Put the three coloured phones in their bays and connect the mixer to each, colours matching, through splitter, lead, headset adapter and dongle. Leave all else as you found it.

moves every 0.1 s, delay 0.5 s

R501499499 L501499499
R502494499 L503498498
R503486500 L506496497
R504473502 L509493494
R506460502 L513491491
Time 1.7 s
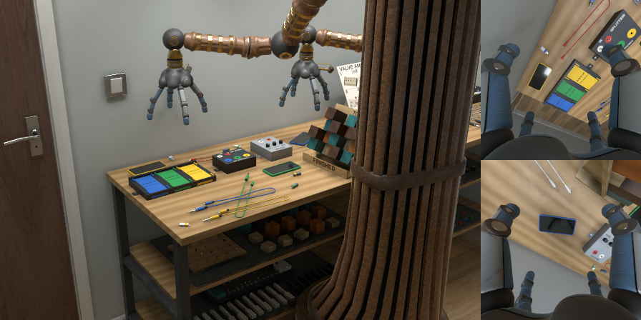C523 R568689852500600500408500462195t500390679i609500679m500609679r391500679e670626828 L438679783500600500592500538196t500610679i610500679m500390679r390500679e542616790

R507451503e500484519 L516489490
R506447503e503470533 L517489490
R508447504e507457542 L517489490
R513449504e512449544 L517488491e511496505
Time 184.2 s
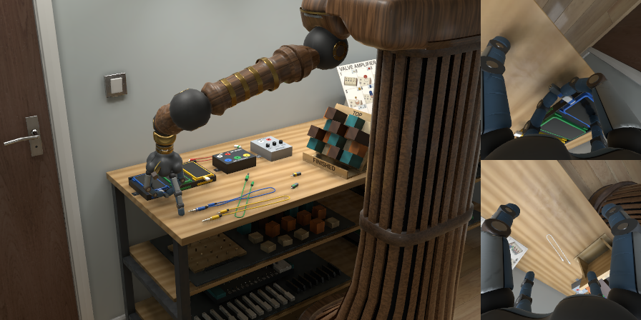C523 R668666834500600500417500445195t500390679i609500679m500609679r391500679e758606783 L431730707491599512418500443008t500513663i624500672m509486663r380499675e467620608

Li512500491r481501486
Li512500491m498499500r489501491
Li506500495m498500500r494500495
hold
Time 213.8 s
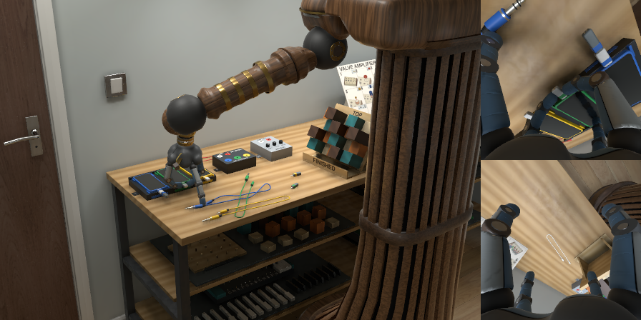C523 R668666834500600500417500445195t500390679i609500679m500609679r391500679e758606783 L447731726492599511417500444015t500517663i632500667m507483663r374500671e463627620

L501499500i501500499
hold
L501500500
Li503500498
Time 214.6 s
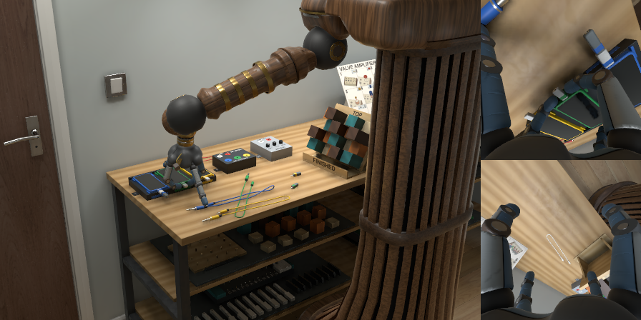C523 R668666834500600500417500445195t500390679i609500679m500609679r391500679e758605783 L447732726492599511417500444025t500522663i645500659m500478663r353500657e463627620

hold
hold
hold
hold
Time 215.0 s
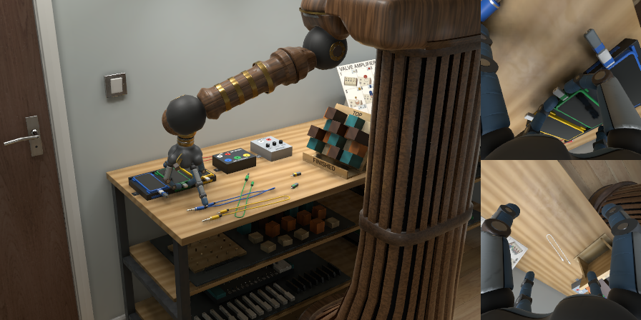C523 R668666834500600500417500445195t500390679i609500679m500609679r391500679e758606783 L448732726493599511417500444025t500522663i645500658m500478663r354500657e463628620

hold
hold
hold
hold
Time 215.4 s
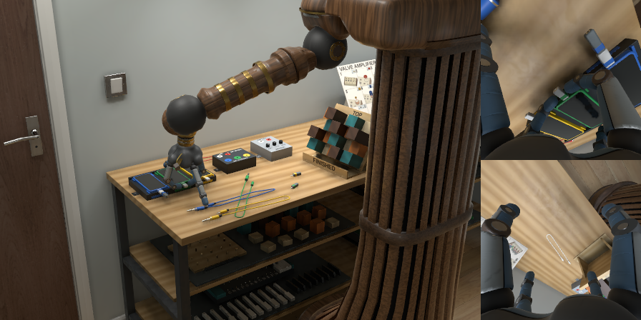C523 R668666834500600500417500445195t500390679i609500679m500609679r391500679e758606783 L448732726492599511417500444025t500522663i646500657m500478663r354500657e463628620

hold
hold
hold
hold
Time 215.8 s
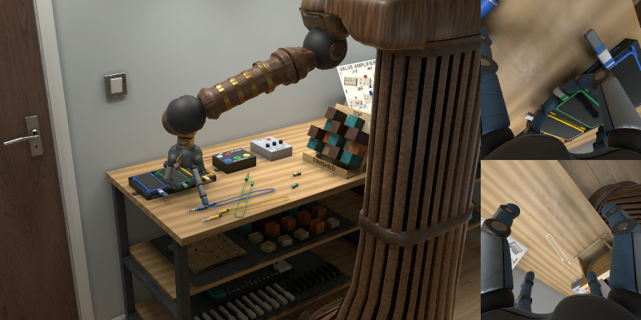C523 R668666834500600500417500445195t500390679i609500679m500609679r391500679e758606783 L448732726492599511417500444025t500522663i646500657m500478663r354500657e463628620

hold
hold
hold
hold
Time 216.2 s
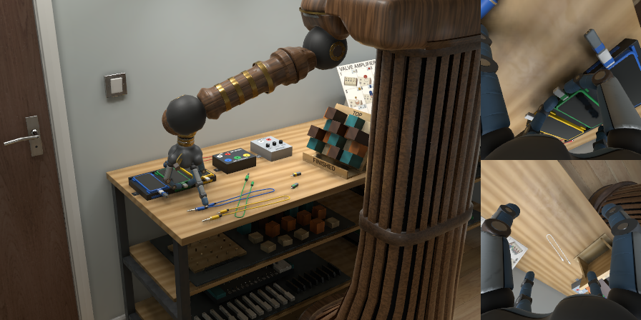C523 R668666834500600500417500445195t500390679i609500679m500609679r391500679e758606783 L448732726492599511417500444025t500522663i646500657m500478663r354500657e463628620

hold
hold
hold
hold
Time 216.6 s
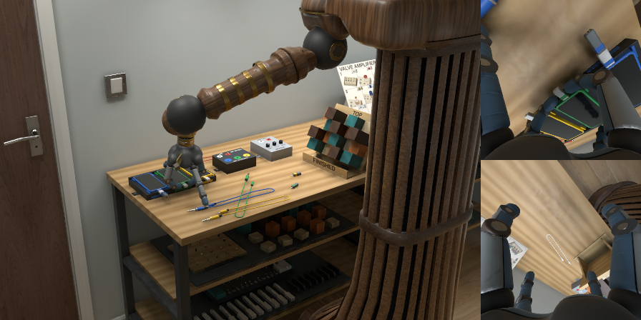C523 R668666834500600500417500445195t500390679i609500679m500609679r391500679e758606783 L448732726492599511417500444025t500522663i646500657m500478663r354500657e463628620

hold
hold
hold
hold
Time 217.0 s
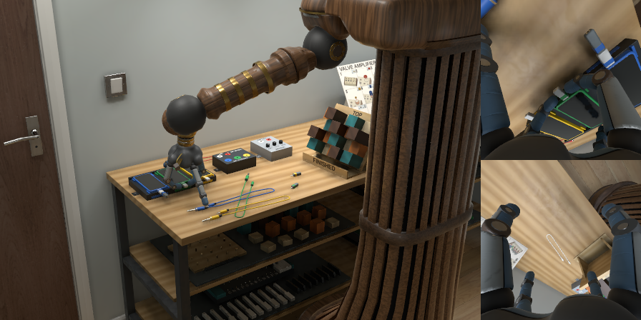C523 R668666834500600500417500445195t500390679i609500679m500609679r391500679e758606783 L448732726492599511417500444025t500522663i646500657m500478663r354500657e463628620

hold
hold
hold
hold
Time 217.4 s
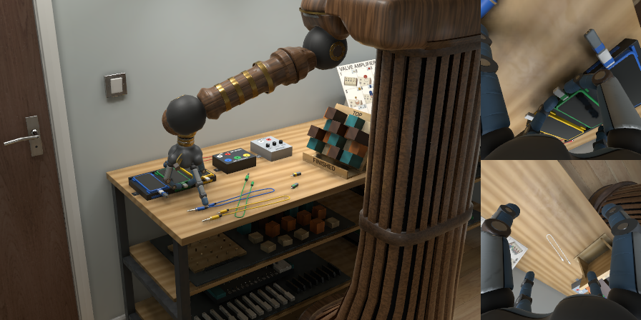C523 R668666834500600500417500445195t500390679i609500679m500609679r391500679e758606783 L448732726492599511417500444025t500522663i646500657m500478663r354500657e463628620

L500498499
L500495499
L501489499
L503485500500499500500
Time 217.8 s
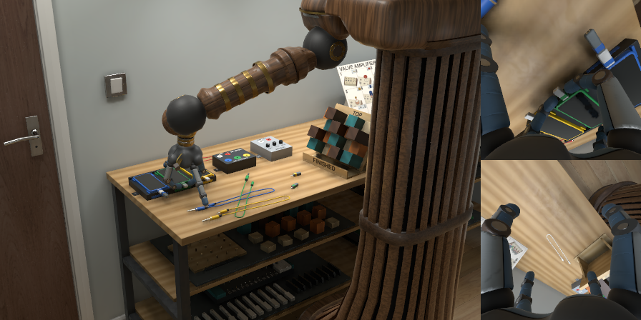C523 R668666834500600500417500445195t500390679i609500679m500609679r391500679e758606783 L448732726492599511417500444025t500522663i646500657m500478663r354500657e463628620

L510483500500495499500
L519484501500490499500
L531489502500483499500
L542495503500477498500e505517503
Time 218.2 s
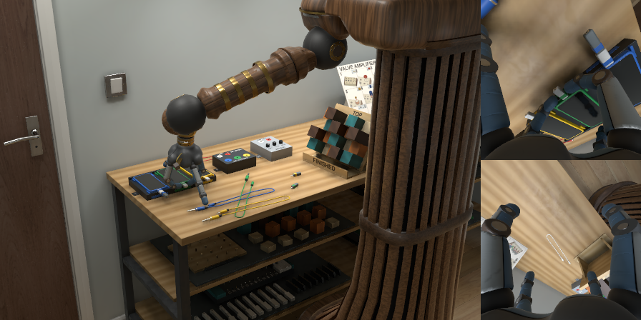C523 R668666834500600500417500445195t500390679i609500679m500609679r391500679e758606783 L447731726492599511417500444025t500522663i646500657m500478663r354500657e463627620

L549498503500474497500e507524506
L551499503499473497500e510531508
L552499504499473497500e512535510
L552499504500473497500e514536512
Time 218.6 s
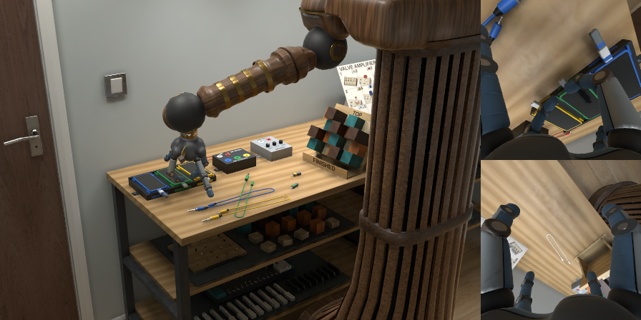C523 R668666834500600500417500445195t500390679i609500679m500609679r391500679e758606783 L452724726492599510422500437025t500522663i646500657m500478663r354500657e463626619

L552500504500472497500
L552499503499472497500
L552499503499472498500
L552500504499472498500
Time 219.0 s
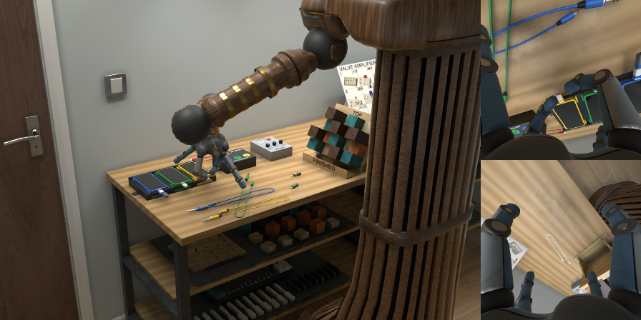C523 R668666834500600500417500445195t500390679i609500679m500609679r391500679e758606783 L472723727492599507452502413025t500522663i646500657m500478663r354500657e467636620

L552500504499473498500e518532525
L551500504499473499500e504516530
L551501503499472499500e495507536
L551501503499472499500e494506539
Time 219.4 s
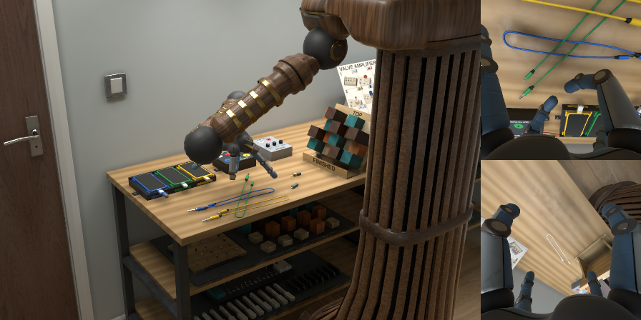C523 R668666834500600500417500445195t500390679i609500679m500609679r391500679e758606783 L495722729494600504493504400025t500522663i646500657m500478663r354500657e475653625

L549501503499473499500e495506540
L546501502499475498500e497505539
L537504502500481498500e499504531
L526507501500487499500e500502522
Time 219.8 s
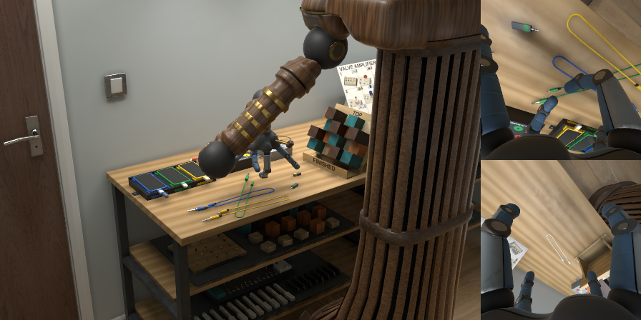C523 R668666834500600500417500445195t500390679i609500679m500609679r391500679e758605783 L519722731494600501536503407025t500522663i646500657m500478663r354500657e482667636

L513508499500493499500e497497512
L504506499500497499500e493493506
L500503499e495495502
L499501499e498498500
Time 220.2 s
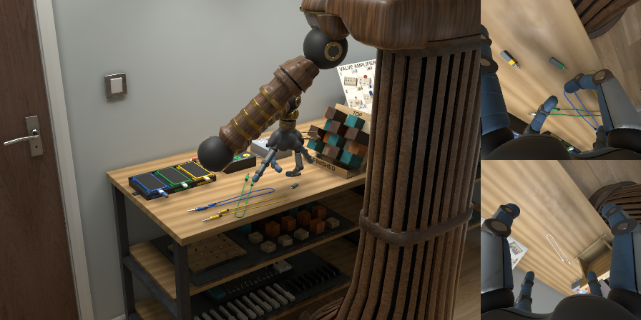C523 R668666834500600500417500445195t500390679i609500679m500609679r391500679e758606783 L541723732495600497571501429025t500522663i646500657m500478663r354500657e480670653

hold
hold
hold
hold
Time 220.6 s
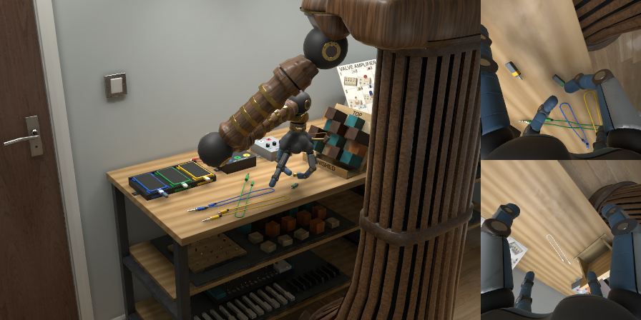C523 R668666834500600500417500445195t500390679i609500679m500609679r391500679e758605783 L548726733496600496579501439025t500522663i646500657m500478663r354500657e479669661

L499500499
L498500499
hold
hold
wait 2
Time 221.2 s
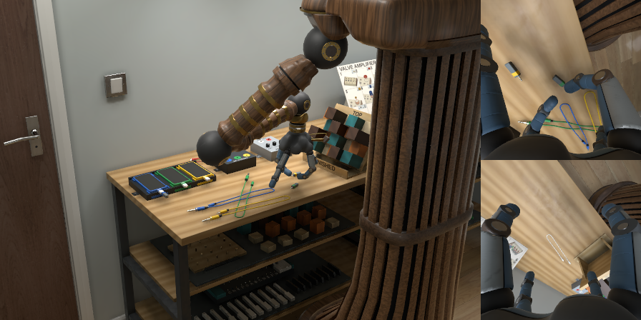C523 R668666834500600500417500445195t500390679i609500679m500609679r391500679e758605783 L548726733497600496579500439025t500522663i646500657m500478663r354500657e479668661

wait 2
L502505500501501500500
L503511501
L503514500500501499500
L502515500500501499500
L500516500
L500514499
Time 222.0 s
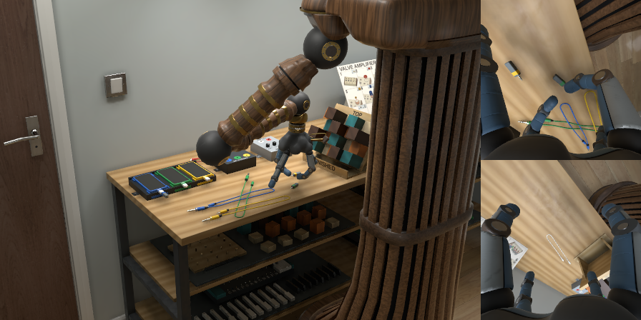C523 R668666834500600500417500445195t500390679i609500679m500609679r391500679e758605783 L548726733497600496579500439025t500522663i646500657m500478663r354500657e479668660

L500509499
L500505499
hold
hold
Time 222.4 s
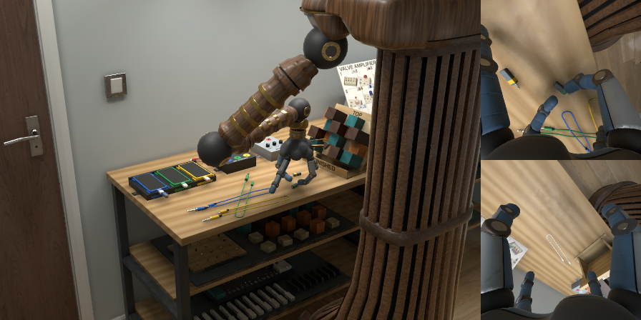C523 R668666834500600500417500445195t500390679i609500679m500609679r391500679e758605783 L549733734497600497578500438025t500522663i646500657m500478663r354500657e479669660

hold
L500501499
Lt500497500m500502500
Lt500495500m500505500
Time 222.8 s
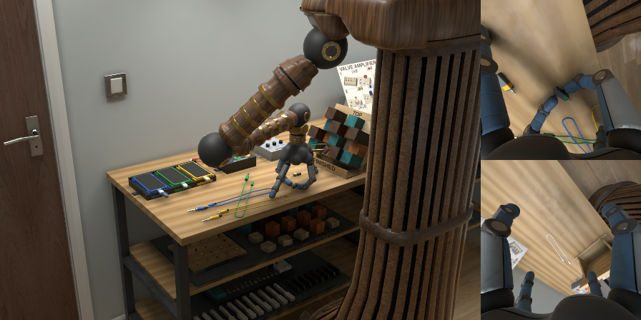C523 R668666834500600500417500445195t500390679i609500679m500609679r391500679e758605783 L549737734498600497578500438025t500522663i646500657m500478663r354500657e480669660

hold
L500502499t500496500m500504500
Lt500496501m500504501
Lt500496501m500504501
Lt500496501m500504501
Lt500499499i499500501m500502498
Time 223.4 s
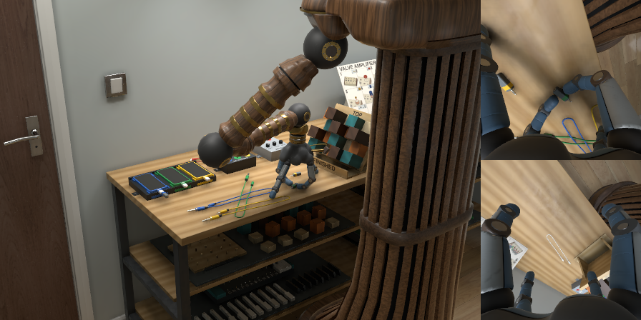C523 R668666834500600500417500445195t500390679i609500679m500609679r391500679e758605783 L549737734498600497578500438018t500518662i646500657m500481662r354500657e480669659

L499502498t500496496i494500505m500507494r503500503
Lt500493493i493500506m500512490r507500506
Li493500506m500513491r508500507
Lt500493495i492500506r508500506
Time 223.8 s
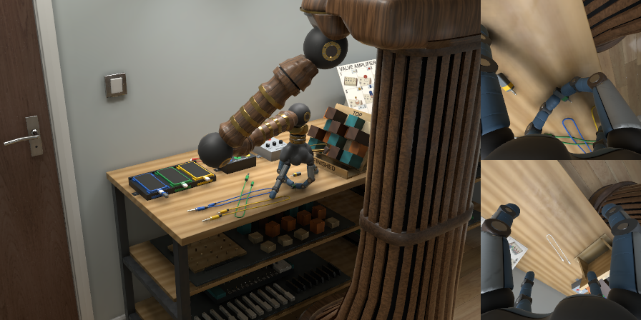C523 R668666834500600500417500445195t500390679i609500679m500609679r391500679e758605783 L549737734498600497578500438009t500513663i646500657m500485663r354500657e480669659

Lr508500506
L500502499i492500506r508500506
Lt500492495i492500506m500512491r508501505
hold
L499502498
